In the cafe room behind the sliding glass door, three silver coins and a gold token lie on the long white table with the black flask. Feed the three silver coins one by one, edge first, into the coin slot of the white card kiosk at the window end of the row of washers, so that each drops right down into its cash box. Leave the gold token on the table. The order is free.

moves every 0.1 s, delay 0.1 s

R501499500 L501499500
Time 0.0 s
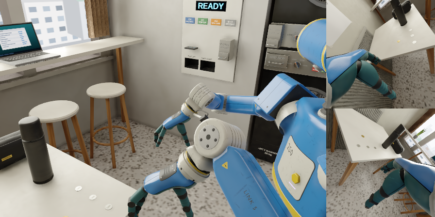C525 R510636458500600500400500504096t515488623i521606624m504606625e572623524 L500611351500600500600500496096t515512623i521394624m504394625e559597281

Lm500502500
Li498500500m500519499
Li496500500m500544485
Li495500500m501556462
Lm502543456
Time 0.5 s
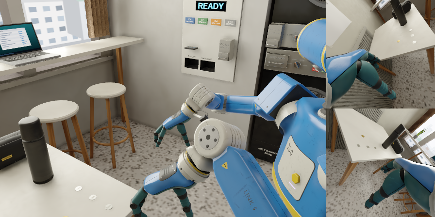C525 R510636458500600500400500504096t515488623i521606624m504606625e572623524 L500611350500600500600500496093t515512623i519394624m504414623e559597281

Li498500500m502520467
Lm501505486
Lm500502493
Lt500499500i499501500m500500495
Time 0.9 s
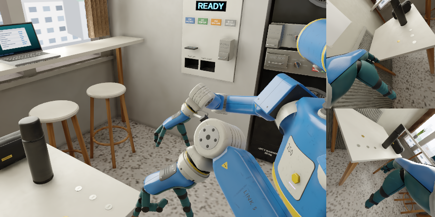C525 R510636458500600500400500504096t515488623i521606624m504606625e572623524 L500611350500600500600500496071t515512623i516395624m506456579e559597281

R508502504500500499500 L496501506499502501500t500489501i499511501
R519507509500500497500 L488505515497505502500t500488501
R530514515500500495500 L480510525495508503500t500486499i500515496
R535518519500500493500 L476512530494509504500t500488493i500513489
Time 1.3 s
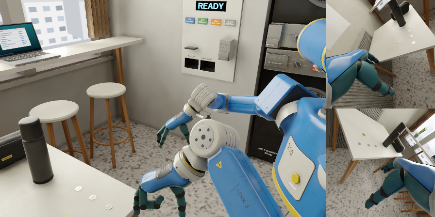C525 R514638460502600500400502504096t515488623i521606624m504606625e575623525 L497613354499600498600501492056t515502624i515405625m506456574e557598283

R540523522499500491500 L473515534493511505500t500487486i501514483
R543526523499500489500 L470518538492513506500t500489484i501511486
R538525519500499490500e540528501 L472517534492513505500t501489488i502510493
R528520515500500492500e526554483 L479512526493510504500t501493495i500499500
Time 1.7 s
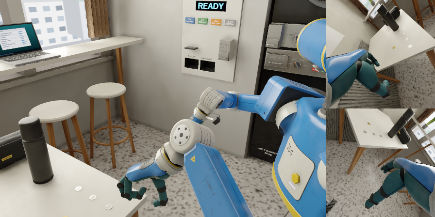C525 R527646467512599499401512504096t515488623i521606624m504606625e591623531 L488618364493599490598505480033t516487612i516422609m506456574e546602293

R519515510500500494500e517546483 L485508517495508504500t501492497i501505498m500500498
R511509506500501496500e511518493 L488507514497507504500t500495499i500504499m501500500
R505503502501500498500 L489507514497506503500m500500501
L490506513497505502500t500499500m500500501
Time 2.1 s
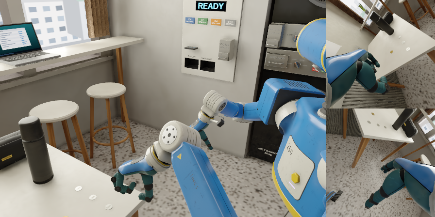C525 R536652472521598499402521504096t515488623i521606624m504606625e600636528 L480623374486598484594508467020t517478606i517429607m507456573e541603299

L493504509t500499500
L497500503499502501500
Lt500495499i501508498m500500498
R502498499 Lt500501500i500500501m499500500
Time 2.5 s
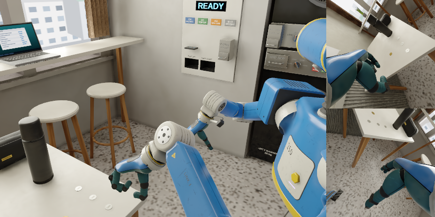C525 R536653472521598499402521504096t515488623i521606624m504606625e600636528 L477624377484597481592508463018t516476606i517430607m506456574e539604303

Lt501495499i501505499m500500499
Lt500502501i499496501m500500501
L501499499
R501498499 L502498499
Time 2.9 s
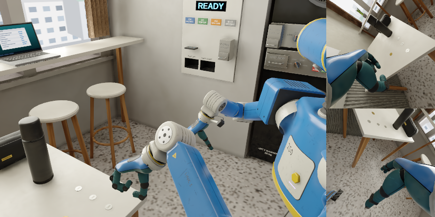C525 R536652472521598499402521504096t515488623i521606624m504606625e600636528 L477624377484597482592508462015t517474606i517432607m506456574e539604303

hold
hold
R501498500
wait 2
L497502503499501501500
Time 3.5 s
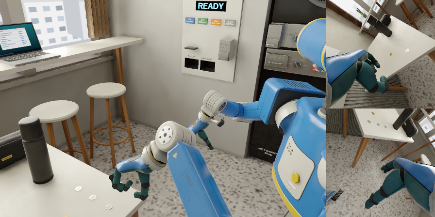C525 R536652472521598499402521504096t515488623i521606624m504606625e600636528 L477624376484597482592508462018t516476607i517430607m506456574e539604302

L491508510498503502500
L485515517497506502500
L482518521496507503500
L479521525494509504500
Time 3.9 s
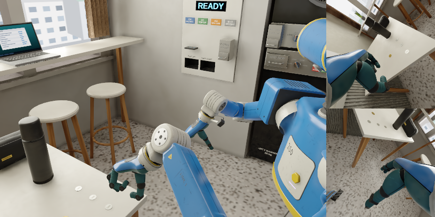C525 R536652472521598499402521504096t515488623i521606624m504606625e600636528 L474627380482596480591509459018t516476607i517430607m506456574e537605305

L476524529493511505500
L472528533491514505500
L470530535491516506500
L469531536490516507500
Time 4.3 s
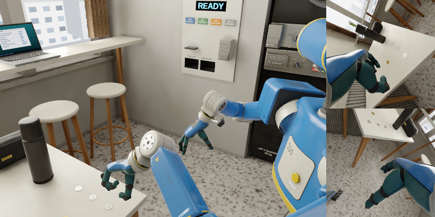C525 R536652472521598499402521504096t515488623i521606624m504606625e600636528 L463638392473592474582508444018t516476607i517430607m506456574e533609315

L469532536490516507500
L469531536490516507500
L469531536491517507500
L471530534492516507500
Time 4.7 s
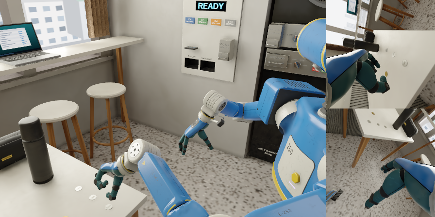C525 R536652472521598499402521504096t515488623i521606624m504606625e600636528 L451650406459586469568506427018t516476607i517430607m506456574e529612329

L473528531492514506500
L477523526493511505500
L480519522495509504500
L483515518496507504500
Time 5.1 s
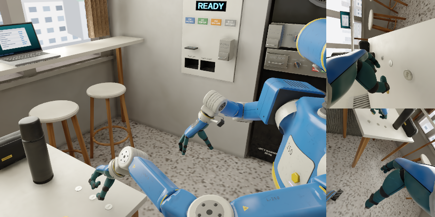C525 R536652472521598499402521504096t515488623i521606624m504606625e600636528 L440660417449579468555501416018t516476607i517430607m506456574e527614344

L486513515497506503500
L491509511498504502500
L496504505
hold
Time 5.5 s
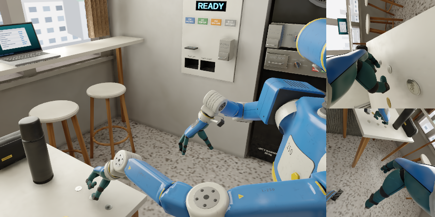C525 R536652472521598499402521504096t515488623i521606624m504606625e599636528 L435665423444577468549500413018t516476607i517430607m506456574e528615355

hold
hold
hold
L501505499
L501511499500501500500
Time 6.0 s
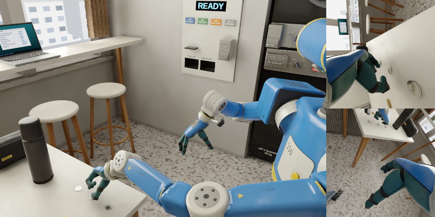C525 R536652472521598499402521504096t515488623i521606624m504606625e599636528 L435665423444577469549500413018t516476607i517430607m506456574e528615356

L501514499
L501511500
L501508500
L501505499
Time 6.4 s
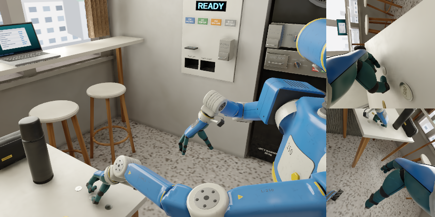C525 R536652472521598499402521504096t515488623i521606624m504606625e599636528 L435670423444577469548500412018t516476607i517430607m506456574e529617357

L501502499
hold
R500499499 Lt501500500
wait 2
Lt501495500i500505500
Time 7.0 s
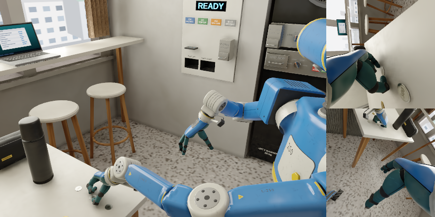C525 R536652472521598499402521504096t515488623i521606624m504606625e599636528 L435671423443576469548500412018t516476606i517430607m506456574e529618358

hold
hold
Li501505500
hold
Lt500503500i500504500
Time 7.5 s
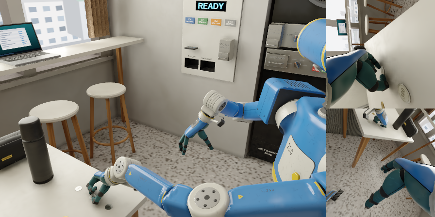C525 R536652472521598499402521504096t515488623i521606624m504606625e599636528 L435671423443576469548500412012t517472606i517434607m506456574e529618358

Lt500504500i500504500
Li500504500
Li500504500
Li500504500
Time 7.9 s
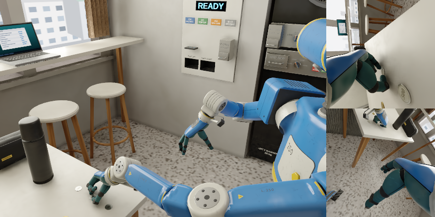C525 R536652472521598499402521504096t515488623i521606624m504606625e599636528 L435671423443576469548500412013t517475606i518437607m506456574e529618358

Li500504500
Li500504500
Lt500498500i500501500
Lt501495499i501503499m500500498
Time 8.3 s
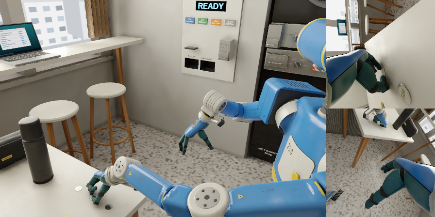C525 R536652472521598499402521504096t515488623i521606624m504606625e599636528 L435671424443576469548500412012t517475606i518439607m506456574e529618358

Lt501493498i501505498m500500497
Li501506497m500500497
Lm500500497
Lm500500497
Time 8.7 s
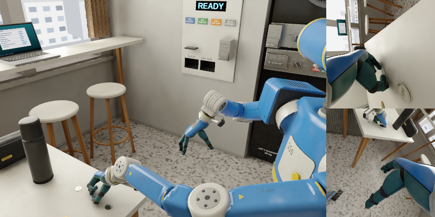C525 R536652472521598499402521504096t515488623i521606624m504606625e599636528 L435671423443576469548500412011t517473607i518438608m506456571e529618358

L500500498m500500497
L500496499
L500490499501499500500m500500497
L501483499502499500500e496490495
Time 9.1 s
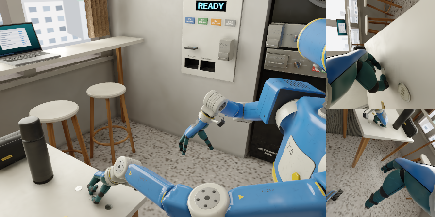C525 R536652472521598499402521504096t515488623i521606624m504606625e599636528 L435671423444577469548500412010t517472607i518437608m506456568e529618358

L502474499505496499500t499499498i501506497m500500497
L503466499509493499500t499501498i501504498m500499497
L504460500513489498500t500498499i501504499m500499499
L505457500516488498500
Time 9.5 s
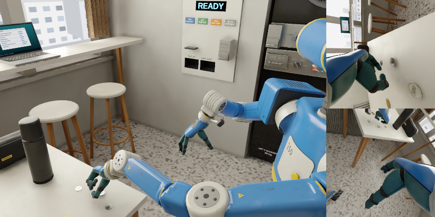C525 R536652472521598499402521504096t515488623i521606624m504606625e599636528 L435663423446579471552504415007t517471605i519442606m506456565e528614355

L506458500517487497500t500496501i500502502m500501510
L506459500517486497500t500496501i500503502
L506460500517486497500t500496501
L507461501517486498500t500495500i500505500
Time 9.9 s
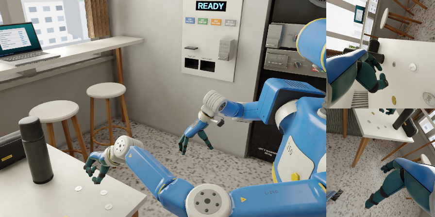C525 R536652472521598499402521504096t515488623i521606624m504606625e599636528 L437648424453586480566519427003t518468606i519444608m506457571e527611350

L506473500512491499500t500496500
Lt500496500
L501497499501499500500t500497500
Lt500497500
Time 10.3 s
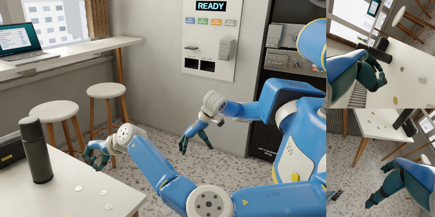C525 R536652472521598499402521504096t515488623i521606624m504606625e599636528 L439638425457590489575528440000t518463607i519448608m506457574e526610348

L501499500t500496500
L501498499t500498500i500499500
L503505501497503501500t499512500i498485500
L506517504492507501500t499516500i498482500
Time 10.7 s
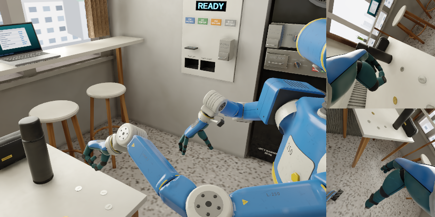C525 R536652472521598499402521504096t515488623i521606624m504606625e599636528 L439638425457590488575528440000t518460607i519448608m506457574e526610348

L508527506487511502500i498485499
L508529507485513503500
L508527505485513503500
L508526505485513502500t500501499
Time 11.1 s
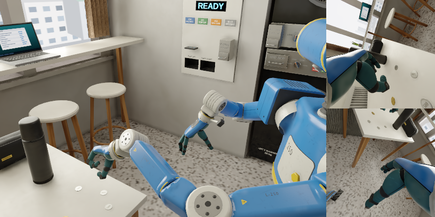C525 R536652472521598499402521504096t515488623i521606624m504606625e599636528 L441646427453586481567521429017t517476607i517431607m506457574e527612349

L507526504485513502500
L506528504486513502500
L504528503488512502500
L503528501490509502500
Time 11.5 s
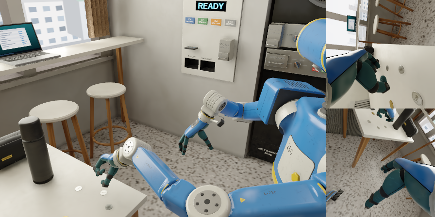C525 R536652472521598499402521504096t515488623i521606624m504606625e599636528 L443657428447580474553508415018t517476606i517430607m506457574e527614352

L503521501494506501500
L502511500
L501501499
L501498499500500500500
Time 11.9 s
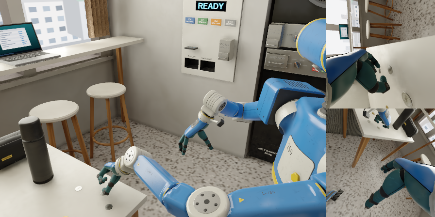C525 R536652472521598499402521504096t515488623i521606624m504606625e599636528 L443665429443577471545500411018t517476606i517430607m506457574e528617354

hold
L501499499
L501506499
L501511499
L501513499
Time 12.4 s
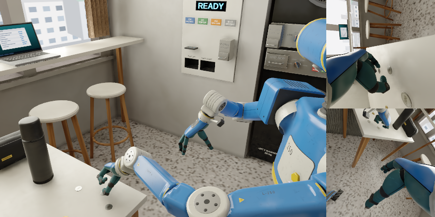C525 R536652472521598499402521504096t515488623i521606624m504606625e599636528 L443666429443577471545500411018t517476606i517430607m506457574e528617354

L501510499
L502508499500499501500
L502506499
hold
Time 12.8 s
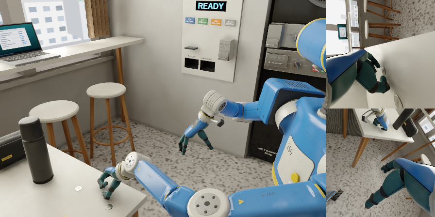C525 R536652472521598499402521504096t515488623i521606624m504606625e599636528 L443670429443577471545500411018t517476606i517430607m506457574e529620355

L501501499
Li500500501
Lt501500501
Lt501499501
Lt501495501i501504501
Lt501495500i501505500
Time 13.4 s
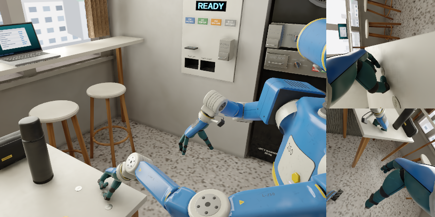C525 R536652472521598499402521504096t515488623i521606624m504606625e599636528 L443671429442576471546501411018t516476606i517430608m506457574e529620355

hold
Li501505500
Li501505500
Lt500503500
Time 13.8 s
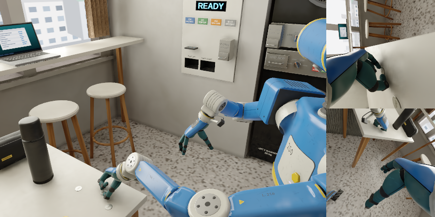C525 R536652472521598499402521504096t515488623i521606624m504606625e599636528 L443671429442576471546501411010t517471606i518435608m506457574e529620355

Lt500504500i500505500
Lt500499499i500502499
Lt500495499i500503499m500500498
Lt501492498i501505498m500500497
Li501506498m500500497
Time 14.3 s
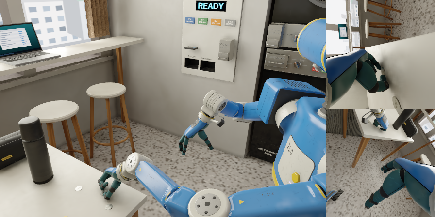C525 R536652472521598499402521504096t515488623i521606624m504606625e599636528 L443671429442576471546501411011t517473606i518437607m506457574e529620355

Lm500500497
L500499498m500500497
L500495498m500500497e498493499
L500489498e497491498
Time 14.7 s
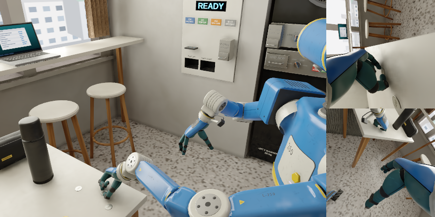C525 R536652472521598499402521504096t515488623i521606624m504606625e599636528 L444671429442576471546500411010t517471607i518436608m506456569e529620355

L500481499502499500500t500496498m500500497
L502473499505496499500t500498499i501505498m500500497
L502465499510492498500i501504498
L502460499514489497500m500499499
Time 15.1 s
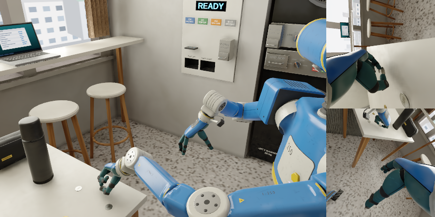C525 R536652472521598499402521504096t515488623i521606624m504606625e599636528 L444664429444578472548503413010t518471607i518436608m506456566e528617353

L503459499516487497500
L504459500517486497500
L504459500517486497500
L504460500517486498500
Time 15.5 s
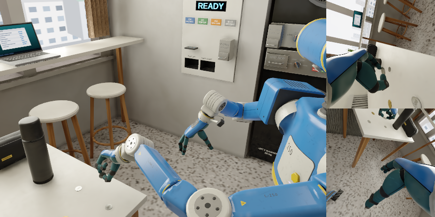C525 R536652472521598499402521504096t515488623i521606624m504606625e599636528 L445652429451584479561516422010t518471607i518436608m506456565e527614350

L505462499516486498500
L505463499517486497500e499493496
L505464499517486497500
L505464499517486497500
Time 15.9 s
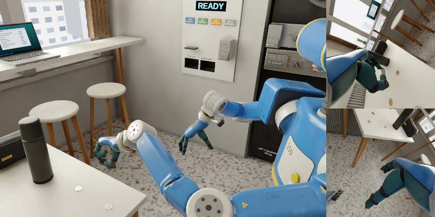C525 R536652472521598499402521504096t515488623i521606624m504606625e599636528 L446638430457590490574529440010t518471607i518436608m506456565e527613348

L506466500516486497500
L506465500517486497500
L507466500517486498500
L507466499517486498500
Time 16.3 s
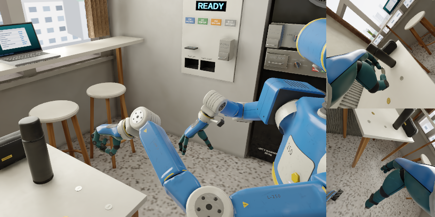C525 R536652472521598499402521504096t515488623i521606624m504606625e599636528 L448624431462592504586537465010t518471607i518436608m506456565e526611348

L507467499517486498500
L506467499517486497500
L507467500516487497500t499498498m500500501
L507467500516487497500
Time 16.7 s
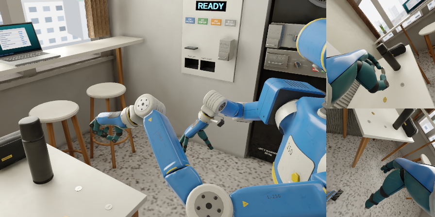C525 R536652472521598499402521504096t515488623i521606624m504606625e599636528 L451611431463591518592539490010t518471607i518436608m506455565e526610350

L508467500516486497500e499490508
L508467500517486497500
L509466500517486498500
L509467500517486498500
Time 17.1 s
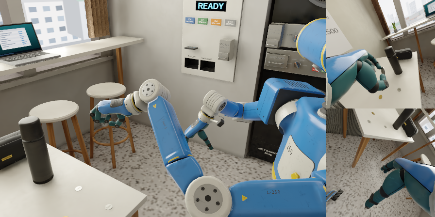C525 R536652472521598499402521504096t515488623i521606624m504606625e599636528 L453599432463587531593535514010t518471607i518436608m506455566e526607353

L509466500517486498500
L509466500516486497500
L509465500516486497500e500483513
L510464500516486497500e499475509
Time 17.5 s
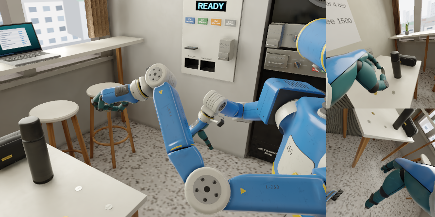C525 R536652472521598499402521504096t515488623i521606624m504606625e599636528 L456587433459581542589525538010t518471607i518436608m506455566e526603358

L510463501517487497500e500476509
L511463501517487498500e500474509
L511463501516487498500e501471509
L511464501514488498500e502471510
